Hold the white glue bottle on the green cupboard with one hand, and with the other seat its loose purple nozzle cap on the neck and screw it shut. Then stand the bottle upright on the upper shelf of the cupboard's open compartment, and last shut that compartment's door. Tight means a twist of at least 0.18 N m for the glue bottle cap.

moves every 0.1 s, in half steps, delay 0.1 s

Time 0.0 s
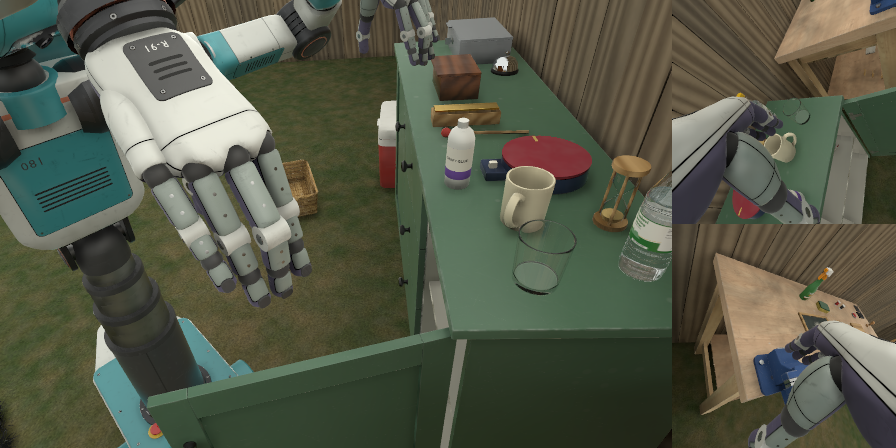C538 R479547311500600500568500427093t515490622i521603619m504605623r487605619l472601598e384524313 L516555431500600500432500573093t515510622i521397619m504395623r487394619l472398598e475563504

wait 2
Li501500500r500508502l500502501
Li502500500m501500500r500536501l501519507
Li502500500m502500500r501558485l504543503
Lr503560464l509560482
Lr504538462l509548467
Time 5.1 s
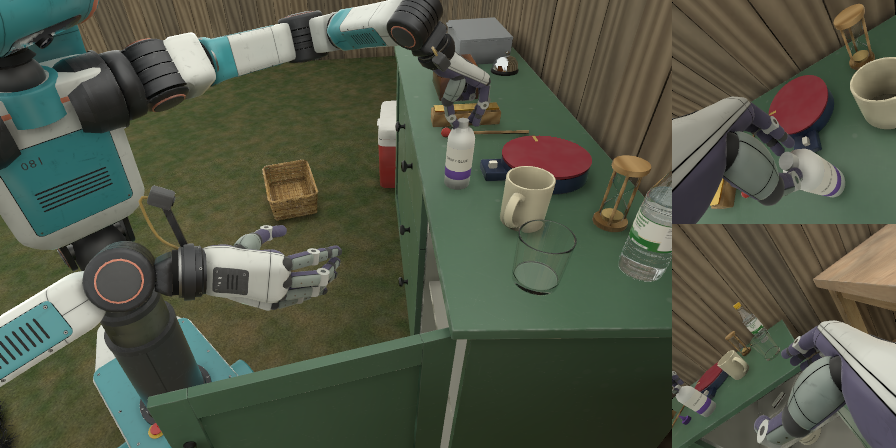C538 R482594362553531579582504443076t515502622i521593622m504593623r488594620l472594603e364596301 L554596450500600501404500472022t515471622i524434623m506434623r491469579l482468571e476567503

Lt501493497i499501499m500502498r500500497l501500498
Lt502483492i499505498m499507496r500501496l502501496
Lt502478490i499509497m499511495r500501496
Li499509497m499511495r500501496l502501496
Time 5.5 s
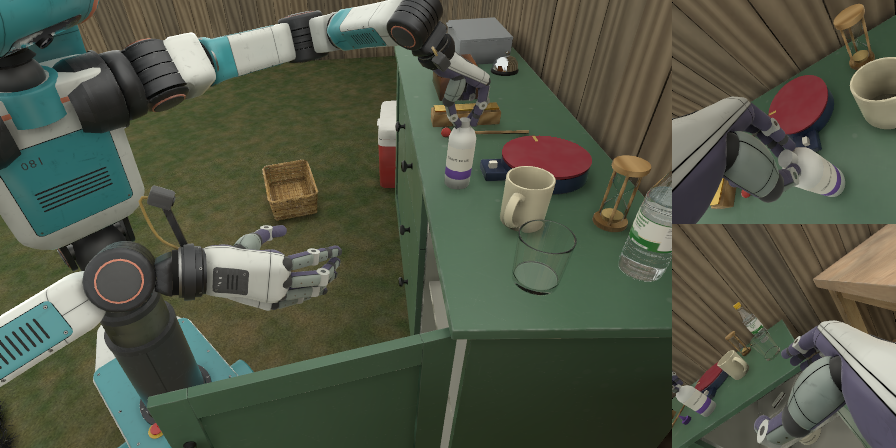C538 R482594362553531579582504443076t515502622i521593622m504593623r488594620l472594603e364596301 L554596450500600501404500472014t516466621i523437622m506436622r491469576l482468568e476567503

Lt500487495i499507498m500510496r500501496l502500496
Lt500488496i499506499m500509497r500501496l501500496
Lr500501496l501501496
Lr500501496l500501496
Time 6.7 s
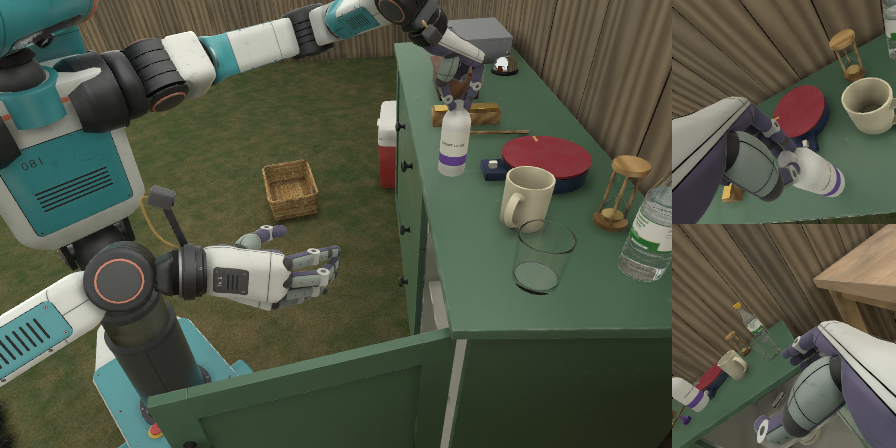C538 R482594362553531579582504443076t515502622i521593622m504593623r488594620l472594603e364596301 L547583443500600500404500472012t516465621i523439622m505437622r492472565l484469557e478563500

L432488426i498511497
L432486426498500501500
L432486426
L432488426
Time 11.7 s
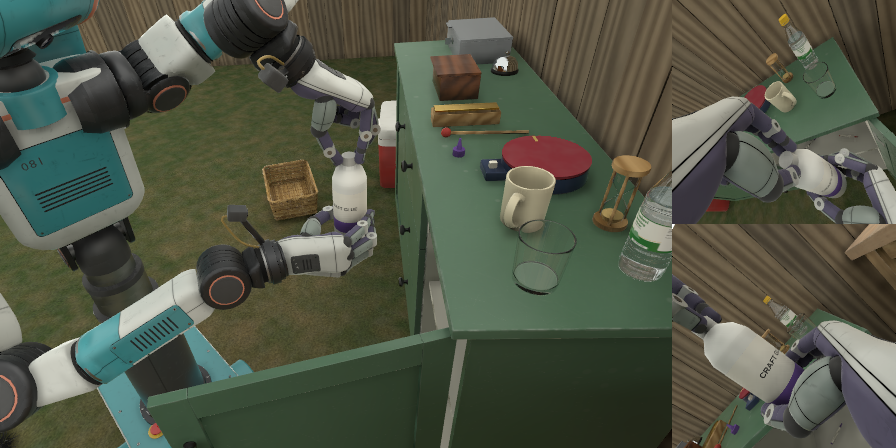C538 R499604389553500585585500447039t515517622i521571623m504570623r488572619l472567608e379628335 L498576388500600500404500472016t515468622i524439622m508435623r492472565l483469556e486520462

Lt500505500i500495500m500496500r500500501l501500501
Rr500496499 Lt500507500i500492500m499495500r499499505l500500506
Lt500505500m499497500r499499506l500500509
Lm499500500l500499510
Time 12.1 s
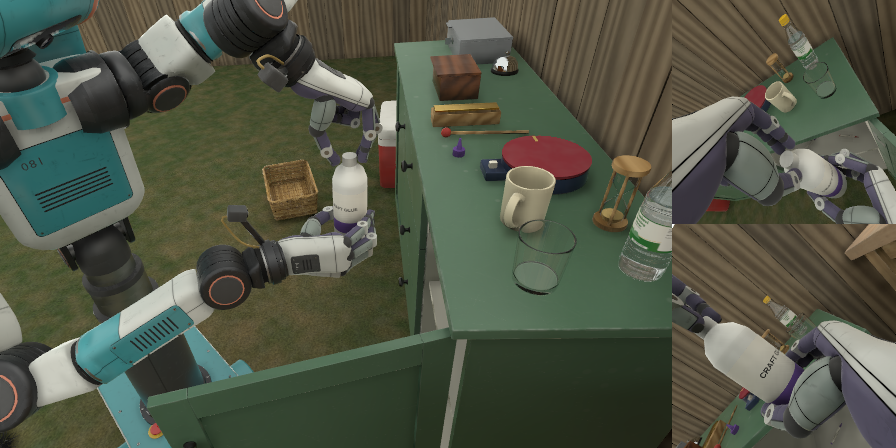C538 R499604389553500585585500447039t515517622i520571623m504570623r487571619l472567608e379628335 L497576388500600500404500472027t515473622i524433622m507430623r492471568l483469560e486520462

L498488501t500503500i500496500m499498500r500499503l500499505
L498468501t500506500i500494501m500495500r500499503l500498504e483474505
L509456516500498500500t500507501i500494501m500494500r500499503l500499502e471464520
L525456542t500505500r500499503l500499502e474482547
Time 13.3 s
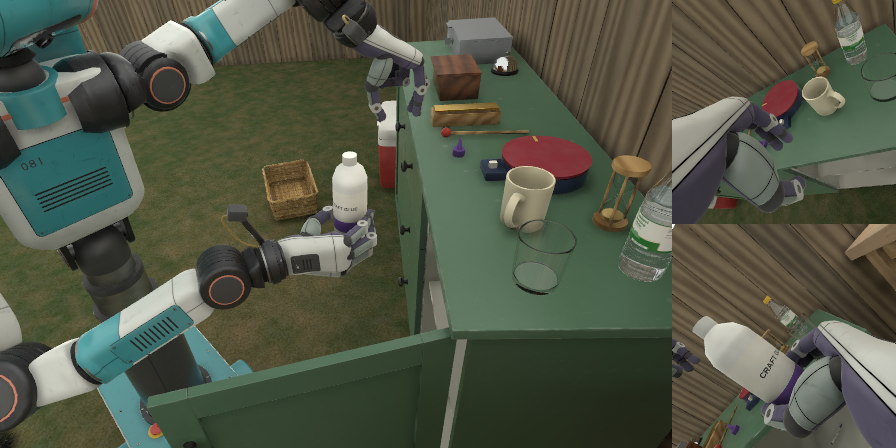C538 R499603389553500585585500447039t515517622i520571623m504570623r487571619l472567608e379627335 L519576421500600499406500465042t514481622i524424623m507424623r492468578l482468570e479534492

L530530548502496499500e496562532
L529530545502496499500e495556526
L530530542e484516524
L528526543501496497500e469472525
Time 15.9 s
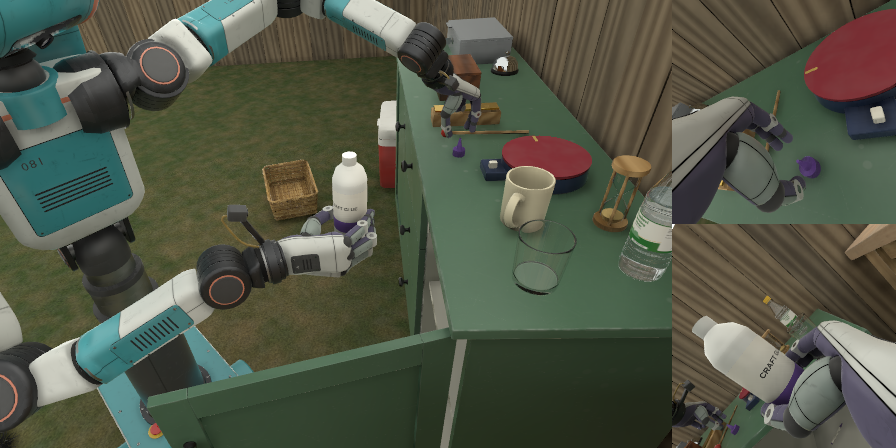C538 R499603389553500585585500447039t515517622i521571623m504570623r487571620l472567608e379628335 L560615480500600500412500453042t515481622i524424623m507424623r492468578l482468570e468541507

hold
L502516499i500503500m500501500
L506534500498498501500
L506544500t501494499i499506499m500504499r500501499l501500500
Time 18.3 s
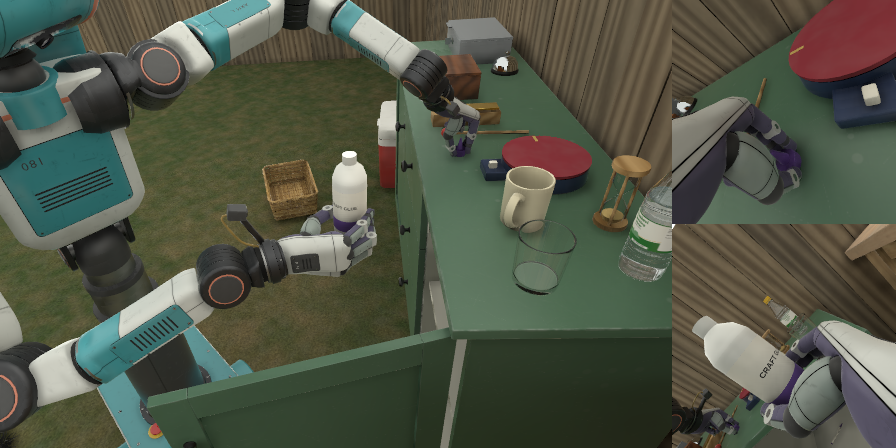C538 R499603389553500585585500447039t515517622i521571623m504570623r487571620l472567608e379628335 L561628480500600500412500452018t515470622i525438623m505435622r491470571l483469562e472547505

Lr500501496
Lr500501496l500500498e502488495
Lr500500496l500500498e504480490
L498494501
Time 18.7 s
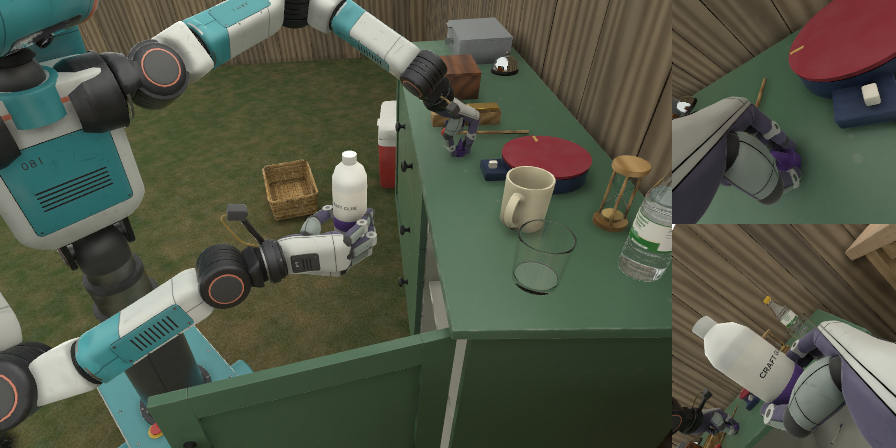C538 R499603389553500585585500447039t515517622i521571623m504570623r487571620l472567608e379628335 L561628480500600500412500452019t515470622i524438623m505435622r492472567l483469558e472546505

L499474498r500500497
R498496501501500497500 L495452493
R498498501502500495500 L479440474499500498500r500500497
R500498500502500495500 L464436452497498497500e480458504
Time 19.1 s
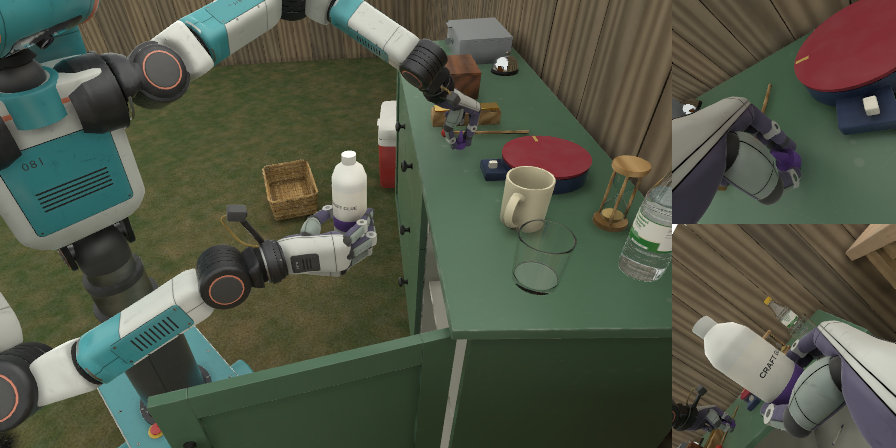C538 R499603389553499585585499447039t515517622i521571623m504570623r487571620l472567608e379628335 L560621479500600500412500452019t515470622i524438623m505435622r492472565l483469557e471542504

R500498500 L453438437494496496500e481460501
R498498501501500497500 L446444429495496498500
L444448425495496498500
L444448425495496498500
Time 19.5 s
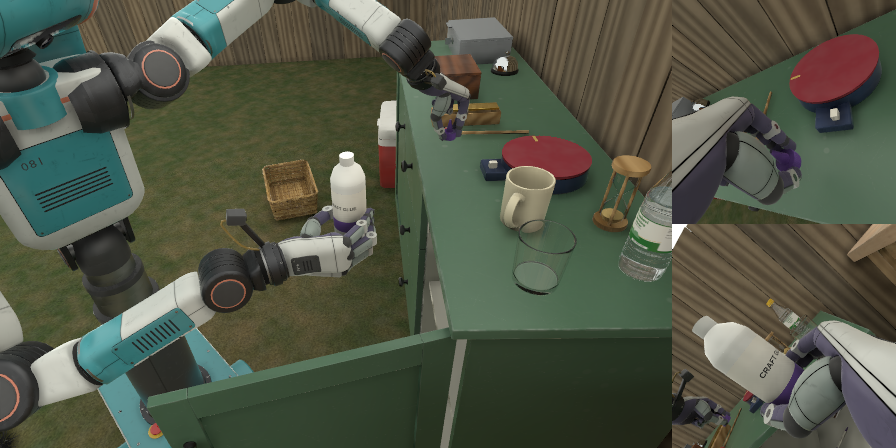C538 R499603389553496585585498447039t515517622i521571623m504570623r487571620l472567608e379628336 L549608464503600496413501450019t515470622i524438623m505435622r492472564l483469556e467534505

L444448425495496498500
L444448425494496496500
Rm500493498r501496499l501499500 L444448425495496498500
L444448425493496499500
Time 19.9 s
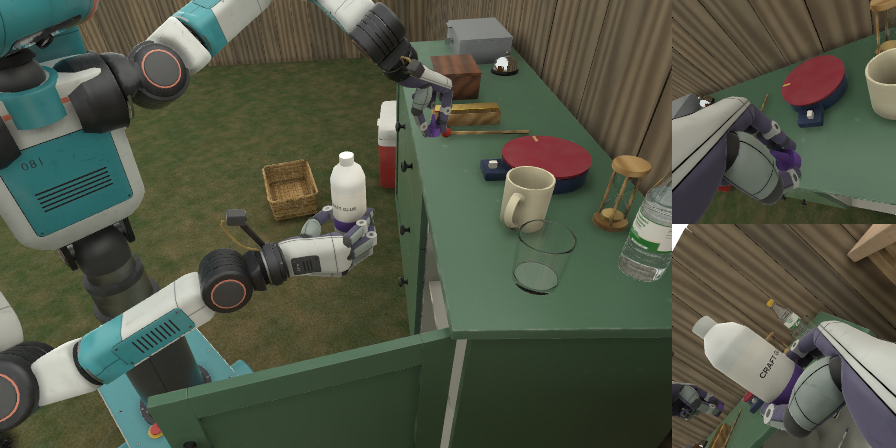C538 R499603389553496585585497447039t515517622i521571623m504570623r487571620l472567608e379628336 L537597447506600493415501447019t515470622i524438623m505435622r492472564l483469556e466532505

L446450425493496499500
L446450425495496498500e533512474
L446448425495496498500e533498465
R499498498 L444448425495496498500e525470455
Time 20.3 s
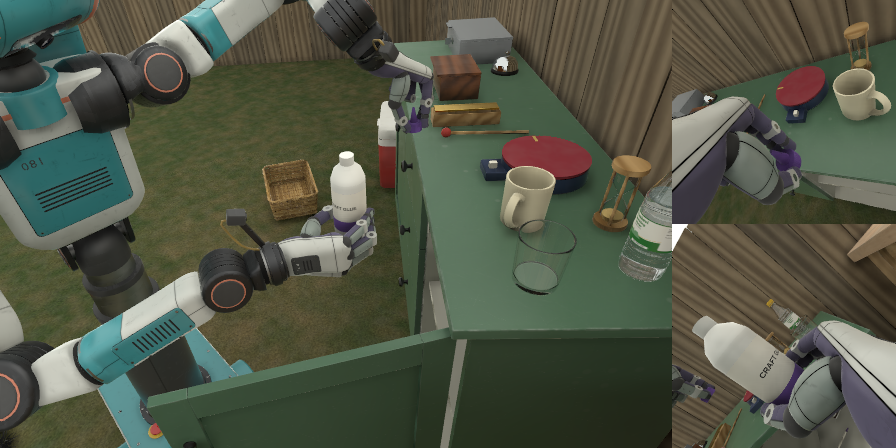C538 R499603389553496585585498447039t515517622i521571623m504570623r488571620l472567608e379629336 L526586431509599489417501444019t515470622i524438623m505435622r492472564l483469556e471534501

L444448425494496496500e511436446
L444448423494496496500
L444448423493496499500
L443452422493498499500
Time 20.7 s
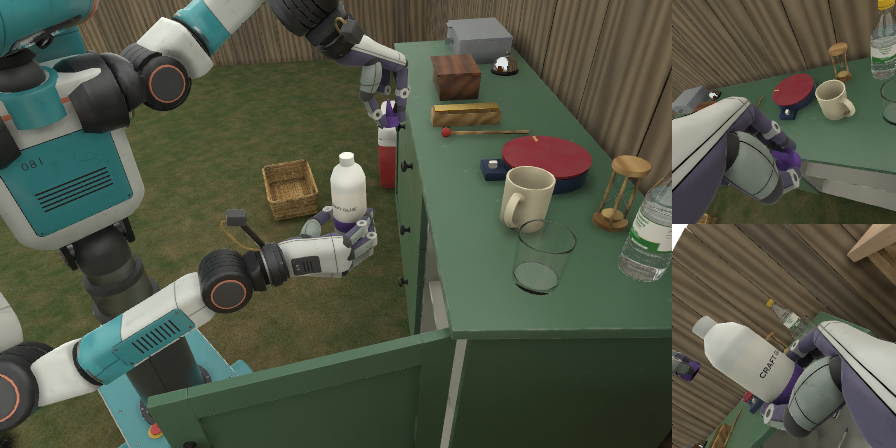C538 R499603389553496585585497447039t515517622i521571623m504570623r488571620l472567608e379628336 L513574414512598486419502441019t515470622i524438623m505435622r492472564l483469556e474522489

L441464418495498498500
L441480418495498498500e495444418
L449494426495498498500e500462425
L459504441496498500500e497472434
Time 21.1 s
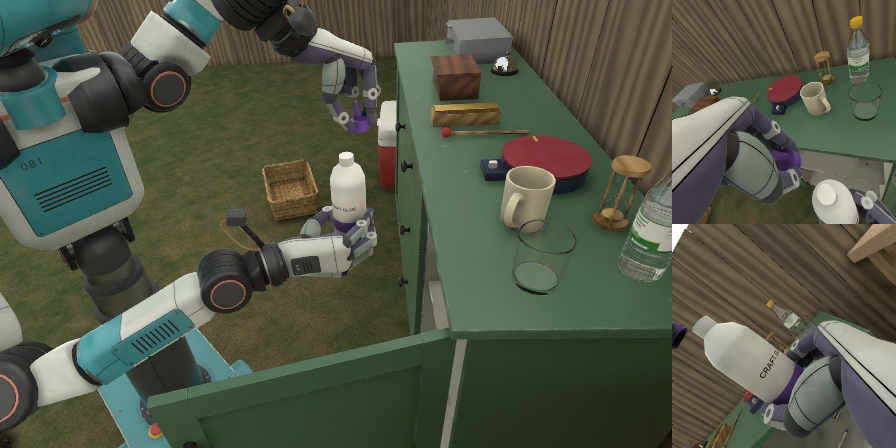C538 R499603389553496585585497447039t515517622i521571623m504570623r488571620l472567608e379628336 L501568396515597483420502440019t515470622i524438623m505435622r492472564l483469556e472506472

L474510461e502488456
R498496501 L486514480e511504478
L496510495498500501500
hold
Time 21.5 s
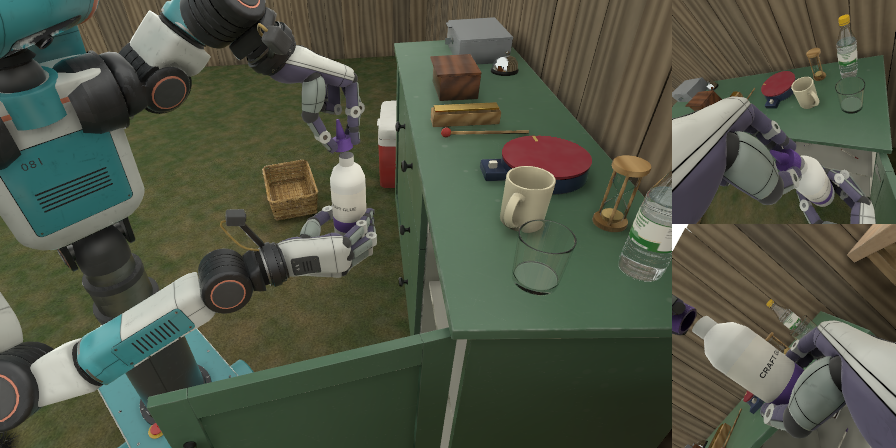C538 R499603389553496585585497447039t515517622i521571623m504570623r488571620l472567608e379628336 L496571389515597482421501439019t515470622i524438623m505435622r492472564l483469556e473503461

L498498501
hold
hold
L502498499
L504500499
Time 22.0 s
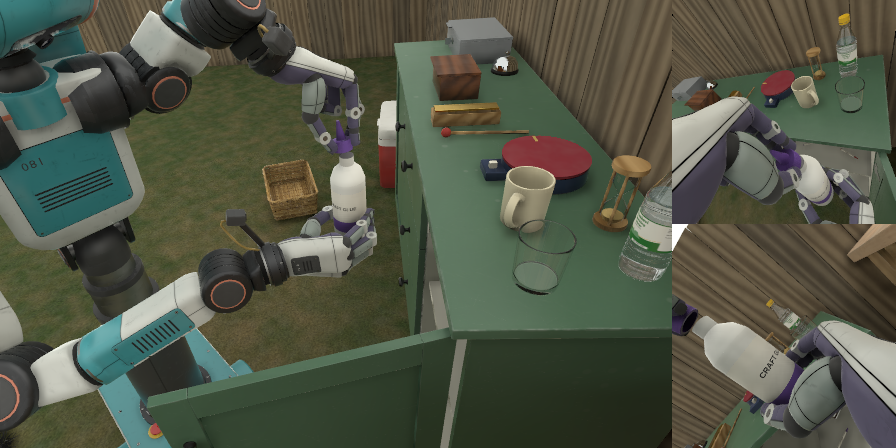C538 R499603389553496585585497447039t515517622i521571623m504570623r488571620l472567608e379628336 L496571389515597481421501439019t515470622i524438623m505435622r492472564l483469556e473503461

L504504499
L500508500
L498506501
L500504500
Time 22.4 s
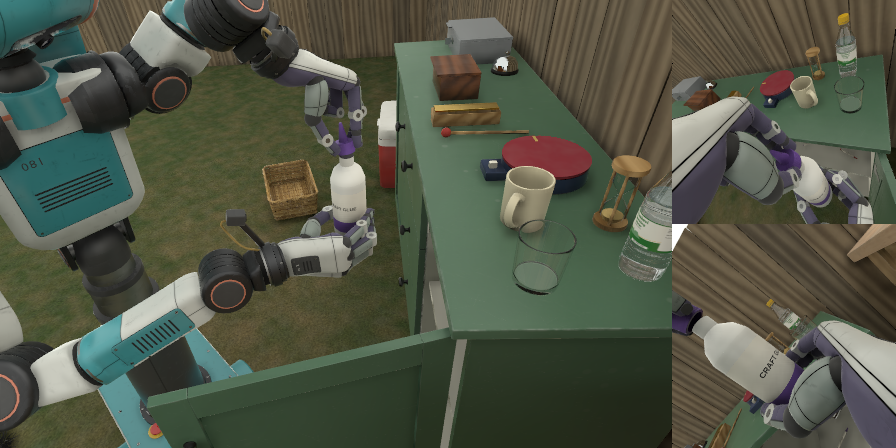C538 R499603389553496585585498447039t515517622i521571623m504570623r488571620l472567608e379628336 L496572389515597481421501439019t515470622i524438623m505435622r492472564l483469556e474503461

Rm500494498r500496499l503499500 L501500497
L500498496
L500498496
L501500497501500502500
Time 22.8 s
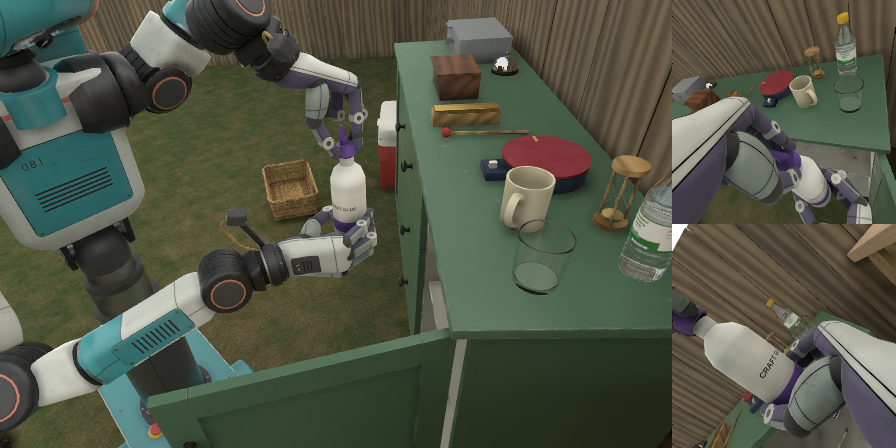C538 R499603389553496585585498447039t515517622i521571623m504570623r487571620l472567608e379628336 L497572388515597481421501439019t515470622i524438623m505435622r492472564l483469556e474503460

L503500497507500506500
L503502497513500510500
L502502495518500512500
L501502497518500512500e514508475
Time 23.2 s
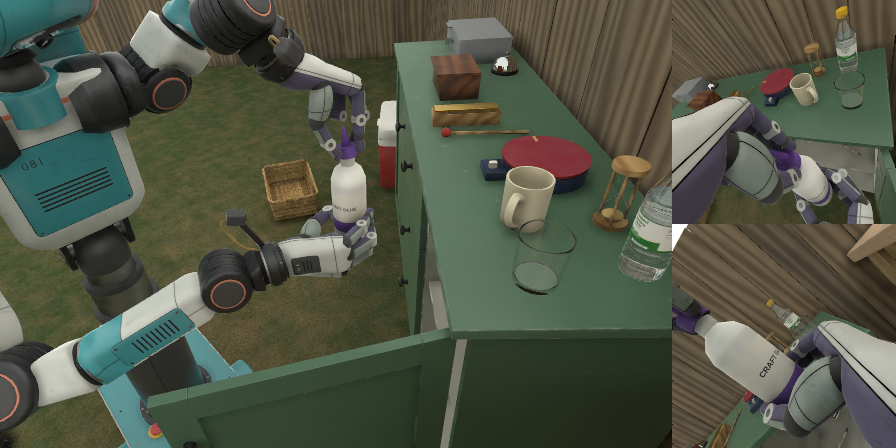C538 R499603389553496585585498447039t516517622i521571623m504570623r487571619l472567608e379628336 L497573388511598486421500439019t515470622i524438623m505435622r492472564l483469556e474503457

L499502498513500510500e520518486
L500502500507500506500
hold
hold
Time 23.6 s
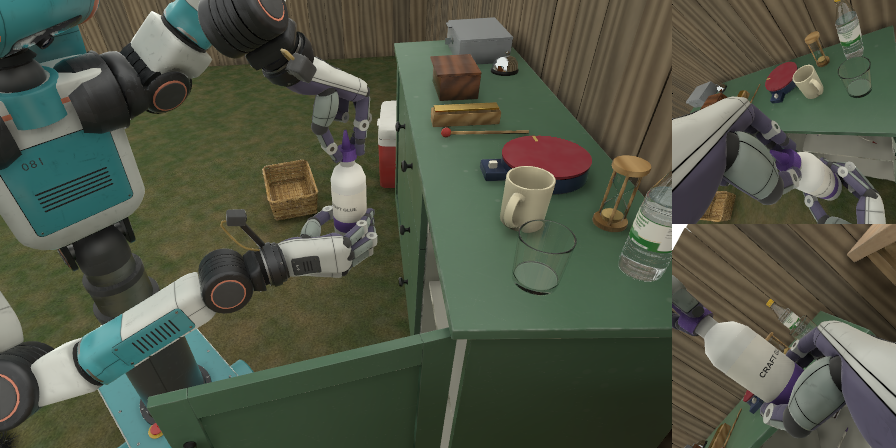C538 R499603389553496585585498447039t516517622i521571623m504570623r487571619l472567608e379629336 L497573387503600496421500439019t515470622i524438623m505435622r492472564l483469556e477505453

hold
hold
L500504500
Rr500497500l501500500 L499506503
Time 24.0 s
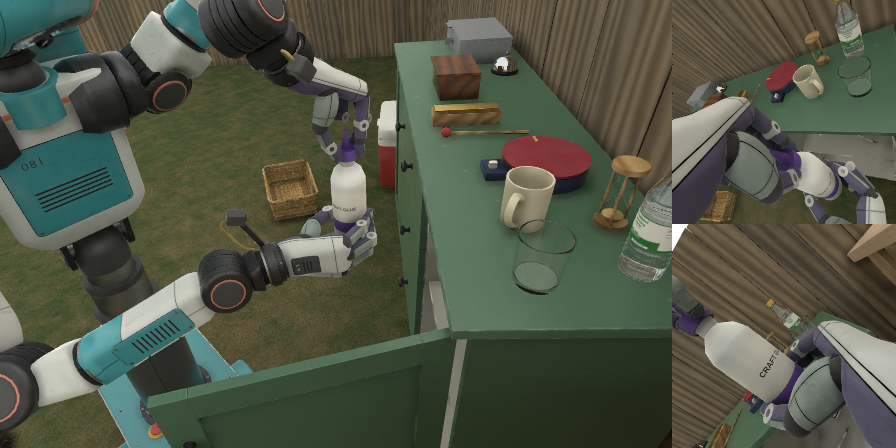C538 R499603389553496585585498447039t516517622i521571623m504570623r487571619l472567608e379629336 L497573387504600496421500439019t515470622i524438623m505435622r492472564l483469556e477505453

L499508503
L498506501500504500500
Rr500495499 L498502501500522500500e508512520
L499500503500544500500
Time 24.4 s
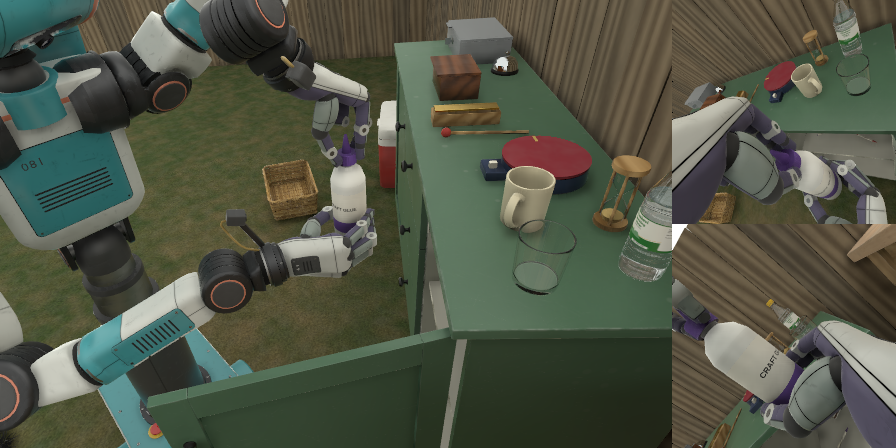C538 R499603389553496585585498447039t515517622i521571623m503570623r487571620l472567608e379628336 L497575387503600496419501442018t515470622i524438623m505435622r492472564l483469556e477506453

L500500504500570500500
L499500503499592498500
L497500503499600498500
L498500505500602500500e517604607
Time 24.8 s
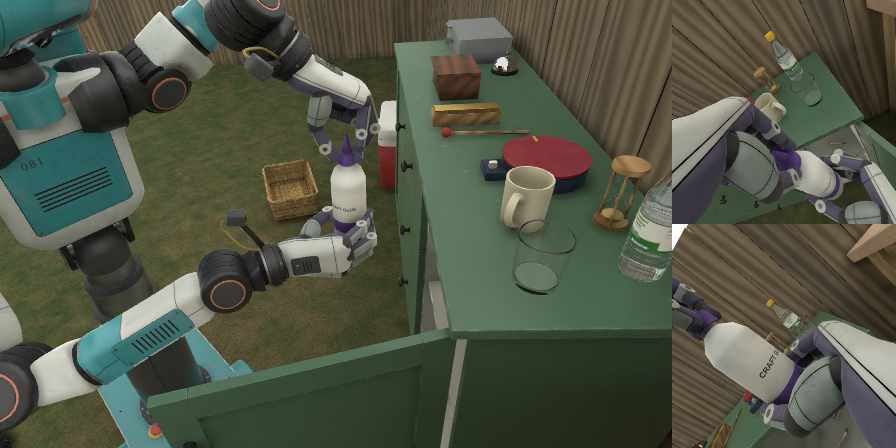C538 R499603389553496585585498447039t515517622i521571623m503570623r487571620l472567608e378628336 L497575388501600495400501496018t515470622i524438623m505436622r492472564l483469556e480513468

L497500503500602500500
L499502503499600498500
L500500504499600498500
L501500504499598498500
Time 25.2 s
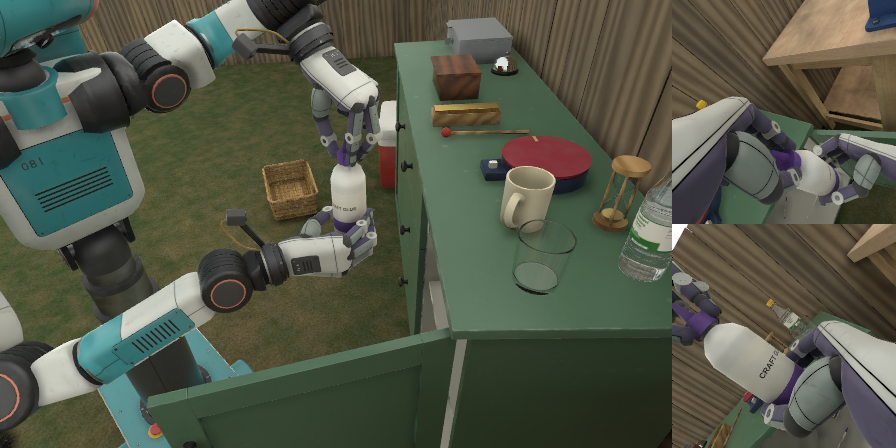C538 R499603389553496585585497447039t515517622i521571623m503570623r487571620l472567608e379628336 L497575388498600495425502566018t515470622i524438623m505436622r492472564l483469556e482536488

L501502504499596498500
L501502502500594500500
L501500502502592499500
L503500501501592497500e514474471
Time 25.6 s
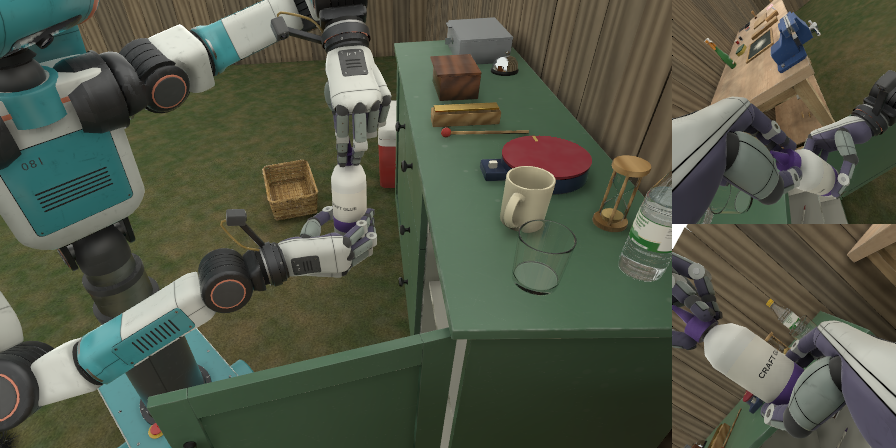C538 R499603389553496585585498447039t515517622i521571623m503570623r487570620l472567608e379628336 L497575389495600497488502599018t516470622i524438623m505436622r492472564l483469556e482547493

L503500501499596498500
L503502501500600500500
L502500499501602497500t501473489i497515496
L501500497501602497500
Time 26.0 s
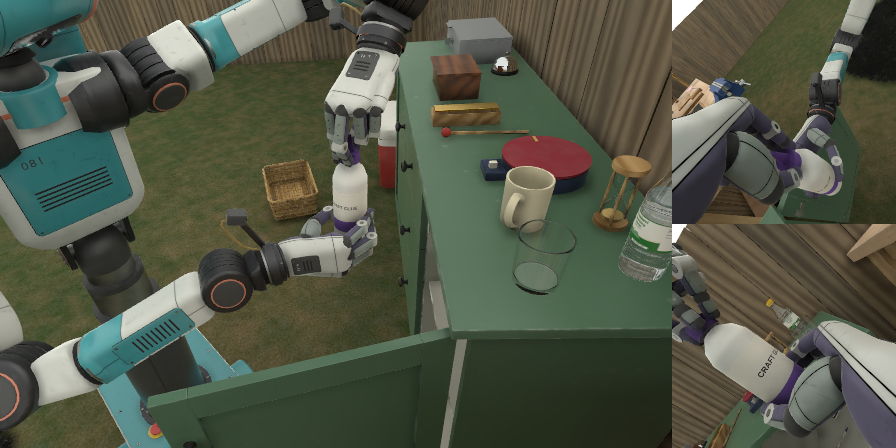C538 R499603389553496585585498447039t515517622i521571623m503570623r487570620l472567608e379628336 L498576389495600500557503582018t516470622i524438623m505436622r492472564l483469556e486540484

L499500498502592499500
Rt502534489r501496499 L500502500502572499500
L500500500502546499500t501486495i499507498m501506498r500500499
L500500500501520497500t501500500i501500500m500501500r500500501l501500500
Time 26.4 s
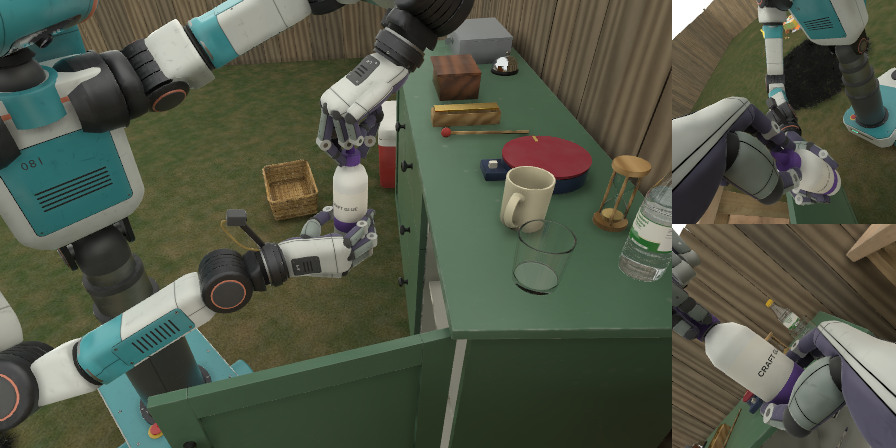C538 R499603389553496585585498447038t516517622i521571623m503570623r487570620l472567608e378628336 L498576389496600502594503535019t515471622i523438623m505436622r492472564l483469556e491532467

Li500499500m500499500r499500500l500500499
Lt500500499r500500499l499500500
Lt499500500i499499500m500499500r500500499l500500501
Lt499501500m500499500l500500501
Lt499505500i500495500m500495500r500500501
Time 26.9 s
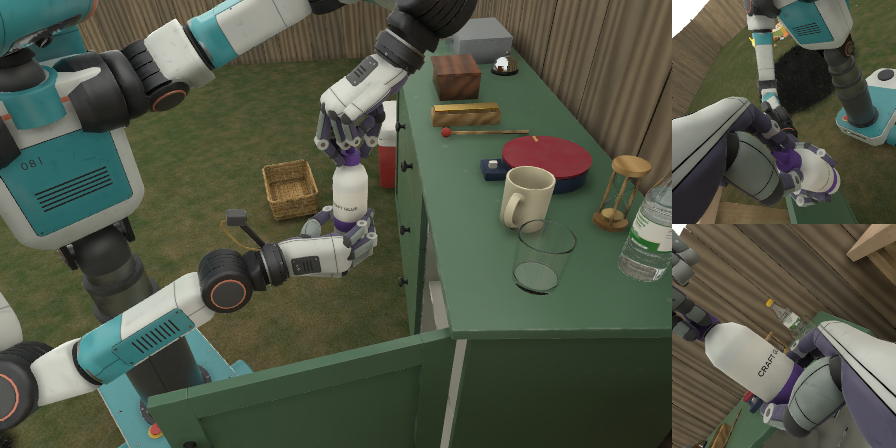C538 R499603389553496585585498447038t516517622i521571623m503570623r487570620l472567608e379628336 L498576389497600502595502530023t515473622i523435623m506434622r492472564l482469556e491532464

Li500489500m500491500r500499505l501501505
Rt501533489m501495499r500497499 Li500488499m500493500r500499505l500499509
Lt500501500i500496499m501497500l500499506
L498498501500488500500t500499500i500502500m501501500r499498507l500498509
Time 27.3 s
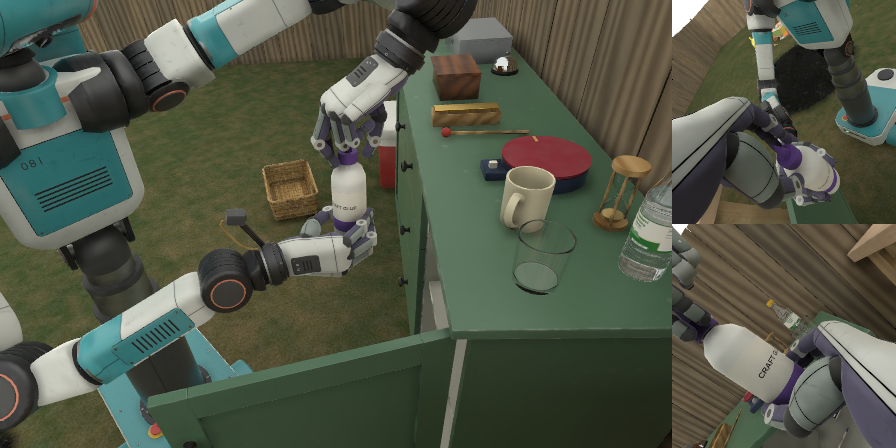C538 R499603389553496585585498447038t514517622i521571623m504570623r487571620l472567608e379628336 L498576389497600502595502530037t515477622i523424623m506426622r492471570l482469562e491532464

L498498501500466500500i500504500m500502500r499498507
L497498503500440500500m500502500
L497498503500416500500
Rt505533489m500493498 L495498504501402502500r500500501l500499502e475540589
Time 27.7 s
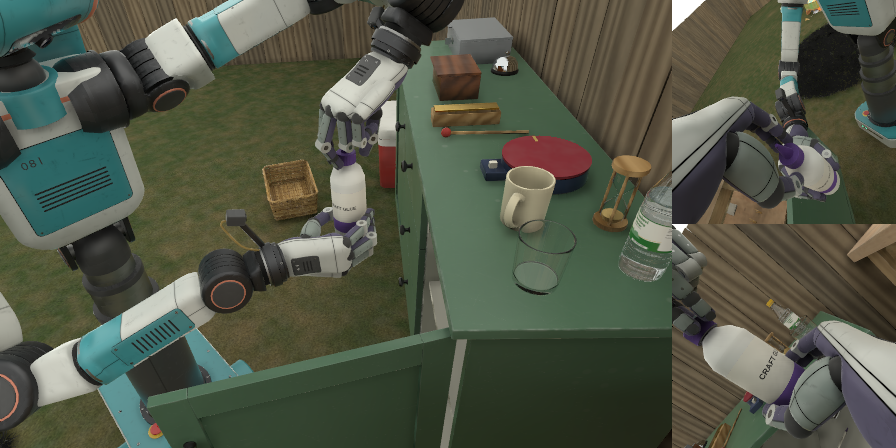C538 R499603389553496585585498447038t513517622i521571623m504570623r487571620l472567608e378628336 L498576389497600502580501560034t515476622i523428623m506428622r491469577l482468569e490533471

L494498502501396502500
L496498500501398502500
L495498498500404500500
L496498500500408500500e487536533
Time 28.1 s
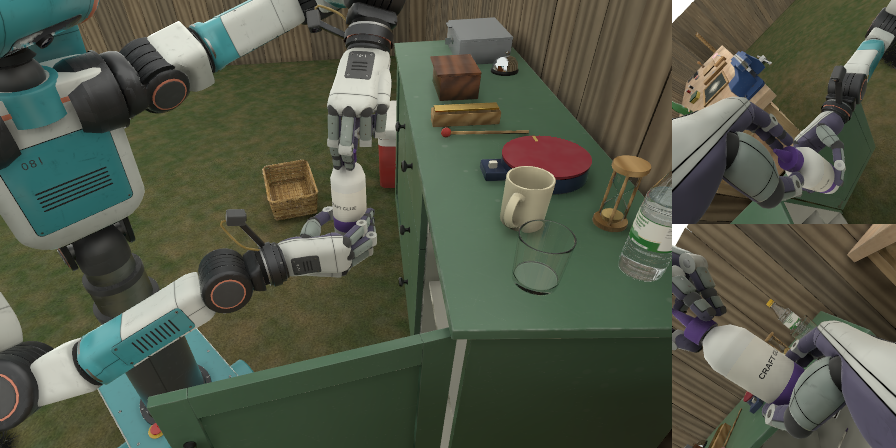C538 R499603389553496585585497447038t514517622i521571623m504570623r487571620l472567608e379628336 L497576389495600499515501599033t515476622i523428623m506428622r491469578l482468570e484542488

L497498499501410502500
L497498499501408502500
L497498497502406499500
L499498496502404499500
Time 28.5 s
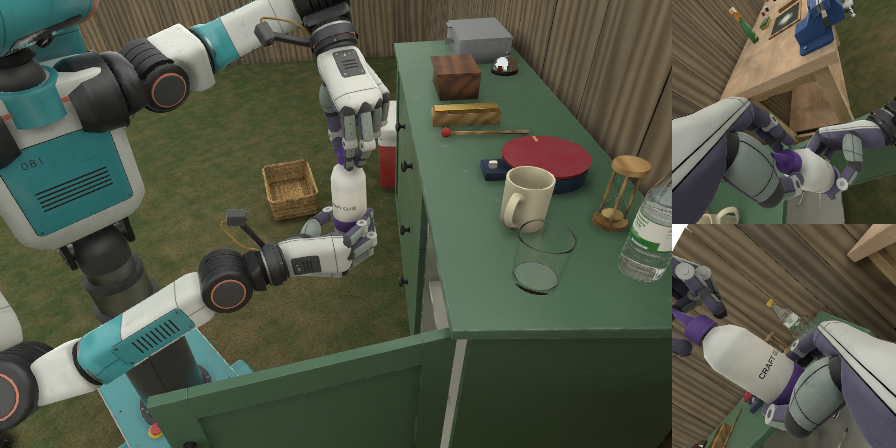C538 R499603389553496585585497447038t514517622i521571623m504570623r487571620l472567608e379628336 L497576389496600497449500586033t515476622i523428623m506428622r491469578l482468570e482545493

Rt506533489m500494498 L499498498500402500500e496408452
L499498498500398500500
L499498496500412500500
L499500496500434500500
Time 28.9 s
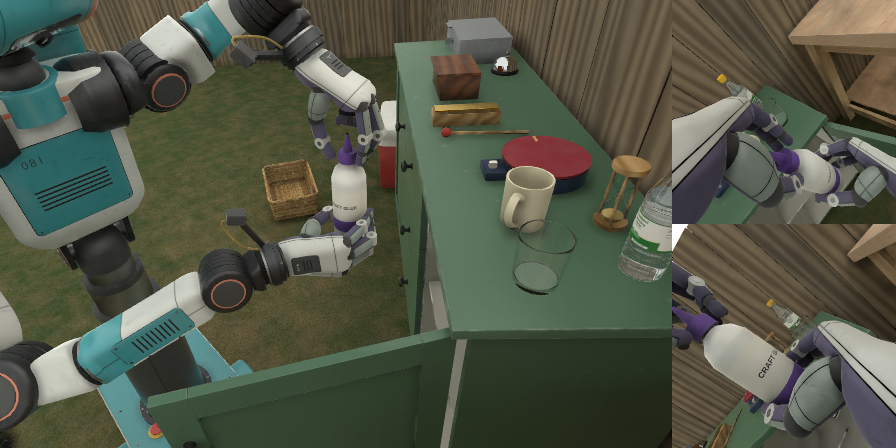C538 R499603389553496585585497447038t515517622i521571623m504570623r487571619l472567608e378628336 L497576388499600496404500529033t515476622i523428623m506428622r491469578l482468570e481525483

L500500500498460501500
L501498502500484500500
hold
hold
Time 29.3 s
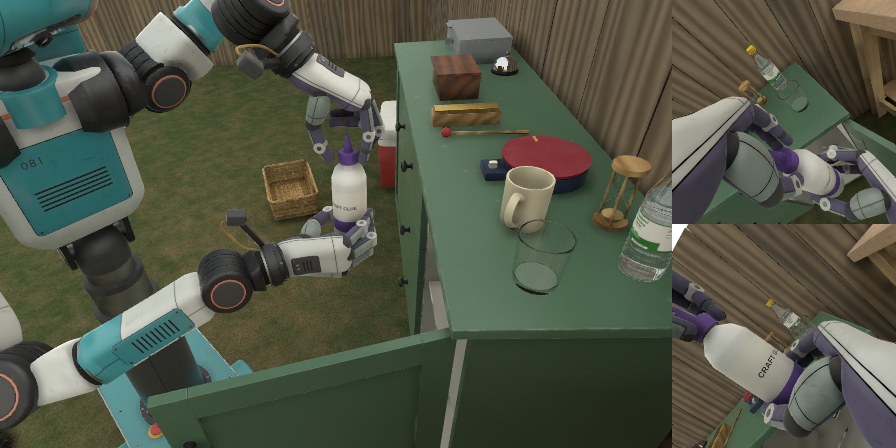C538 R499603389553496585585498447038t515517622i521571623m504570623r487571619l472567608e378628336 L497576388500600496400500504033t515476622i523428623m506428622r491469578l482468570e479515473

L501502504501500497500
L505504507501500493500t500498500
Lt500495500i500503500m500504500
Lt500492500i500507500m500508500
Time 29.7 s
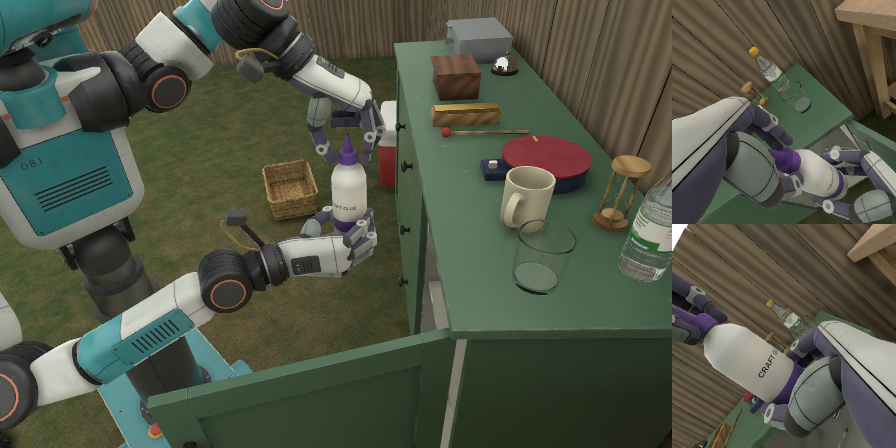C538 R499603389553496585585498447038t515517622i521571623m504570623r487571619l472567608e378628336 L498576389503600497400503504032t515476622i523428623m506428622r491469578l482468570e479515473

Lt500490500i500510500m500510500
Lt500501500i500510500
Lt501491496i500500499m500502498r500501498l501500499
Lt503479491i499503498m499506496r500501496l501501496
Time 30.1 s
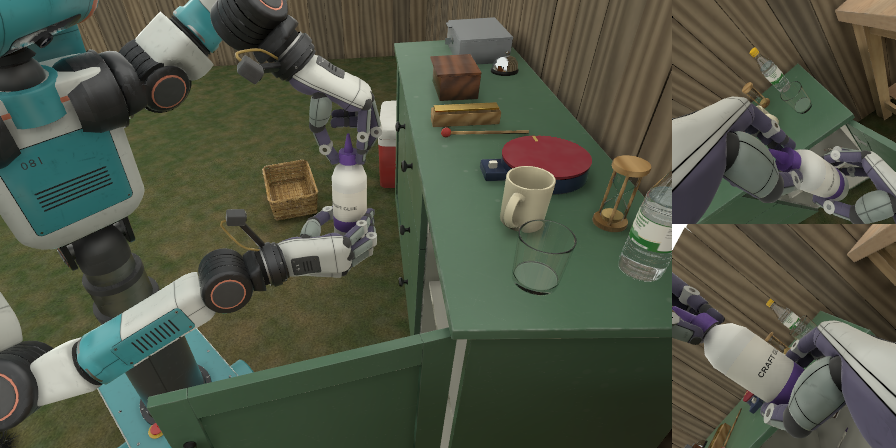C538 R499603389553496585585498447038t515517622i521571623m504570623r487570619l472567608e378628336 L498576389503600497400503504022t514474623i524437623m506436623r491469578l482468570e479515473

L498500501t503478492l502501496
Lt502481494i499508498m500510497r500501496l502501496
Lt502483495r500501496l502500496
L500498500500502500500i499510498m500512496r500501496l501501496
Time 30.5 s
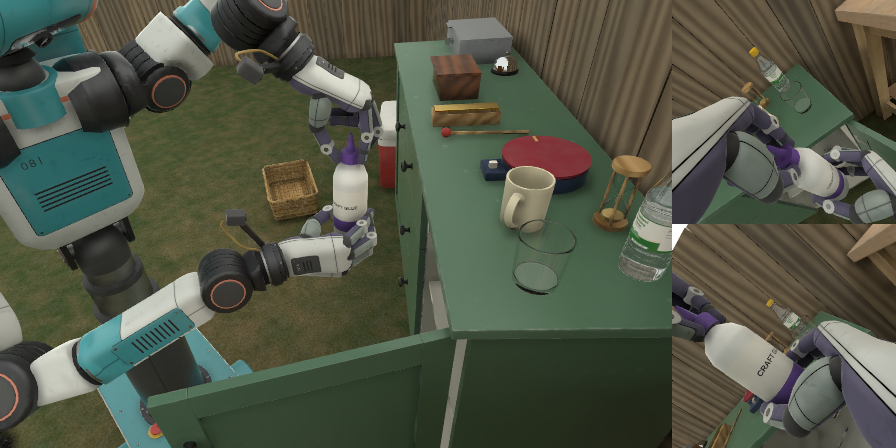C538 R499603389553496585585498447038t516517622i521571623m504570623r487570619l472567608e379628336 L498576389503600497400503504020t515468621i524434623m506433623r491470574l483469565e479515473

L500498500500516500500i499509498r500501496l501501496
Rt502533489r501498500l501500500 L498500501502532499500r500501496l500501496e509538533
L498500501504552499500
L499500498504568499500t500482493m500509497r500501496l500500498
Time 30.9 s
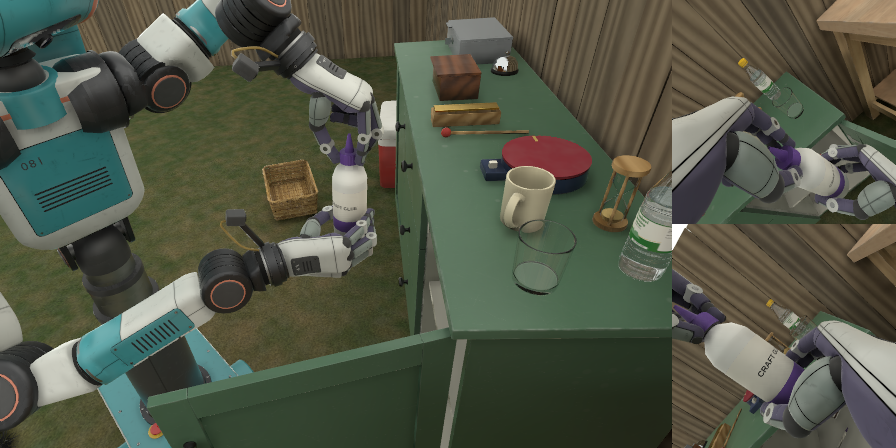C538 R499603389553496585585498447038t515517622i521571623m504570623r487571620l472567608e378628336 L497576389503600497402503522020t516469622i524435623m506435622r492471570l484470560e480519477

L499498498503576497500r500501496l500499498
L498500501503574497500
Rr500496499 L500500500502560499500t499482493i498507498r500500496
L499500498502546499500
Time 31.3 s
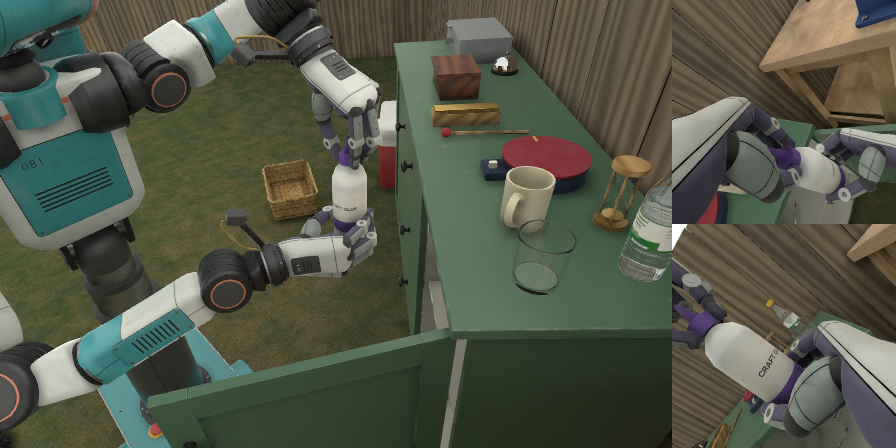C538 R499603389553496585585498447038t515517622i521571623m504570623r488571620l472567608e379628336 L497576389503600498428504569020t516469622i524435623m506435623r492472566l483469557e481535489

L497498499502536499500
L498498501502530499500
L498500501502528499500
L497500499502528499500t499481493i500509498m500510496r500499498
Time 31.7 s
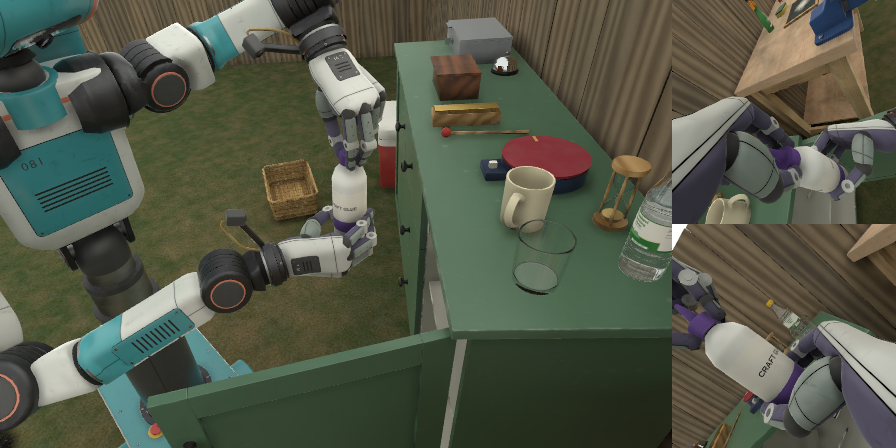C538 R499603389553496585585498447038t515517622i521571623m504570623r487570620l472567608e378629336 L497576389503600499449503586020t516469622i523434623m506435623r492472565l483469557e482542492

L498500501502528499500t499478492i499510498m499511496
L498498501502528499500t499475490i499511497m499512495
L500498500502528499500t498474489i498512497r500500498
L499500498502528499500t497475489
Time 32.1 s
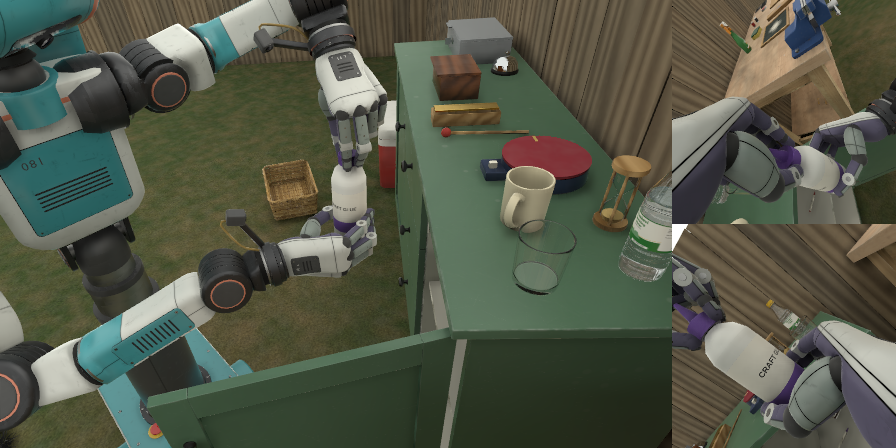C538 R499603389553496585585498447038t515517622i521571623m504570623r487570620l472567608e378629336 L497576389504600499468502595019t518469622i523434623m505436622r492471565l483469556e482544493

L497500499500528500500
L498500501502528499500
L498498501502528499500t495476489i499514496
L498498501502528499500
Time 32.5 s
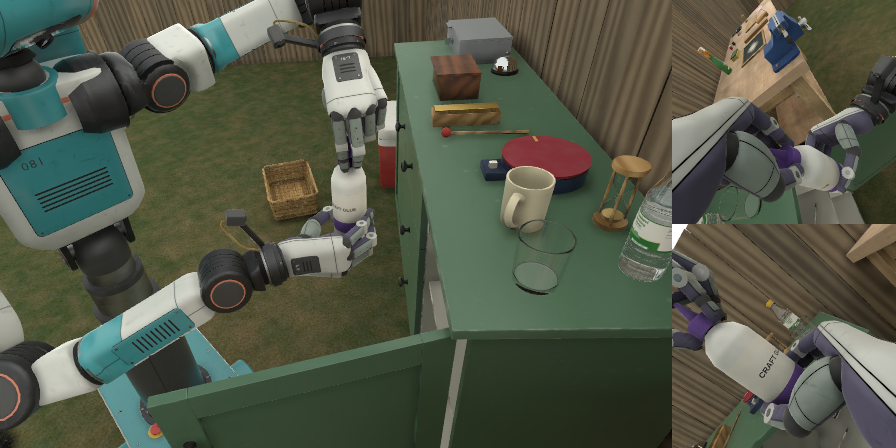C538 R499603389553496585585498447038t515517622i521571623m504570623r487570620l472567608e378629336 L497577388504600500488501599019t519468622i523434623m505436622r492471564l483469556e482544492

L498500501500518500500t493476489
hold
Lt492476490i499513497
hold
L498498501502502499500t491476489m501512495
